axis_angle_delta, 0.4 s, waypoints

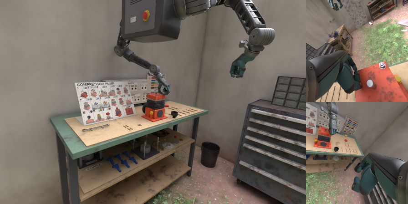R 295 -379 382, 0 1 -100, 65 76 0, 7, tips 17 31 106, 18 62 107, 7 44 74, -10 40 66. L 266 111 200, -1 -1 -100, -26 97 -1, 7, tips 17 -31 106, 18 -62 108, 7 -43 74, -10 -40 66. Base. Camera -588 -672 425, 67 70 -24, 73 -68 6

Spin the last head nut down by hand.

right position: 0.0 0.0 0.0; gripper: 0.6; thumb: 0.0 0.0 0.0; index: 0.0 0.0 0.0; middle: 0.0 0.0 -0.1; ring: 0.0 0.0 0.0
left position: -0.1 0.0 -0.1; rotation: 0.00 0.01 1.00 41.8; thumb: 0.0 0.0 0.0; index: 0.0 0.1 0.0; middle: 0.0 0.0 0.0; ring: 0.0 0.0 0.0
base: 0.0 0.0 0.0
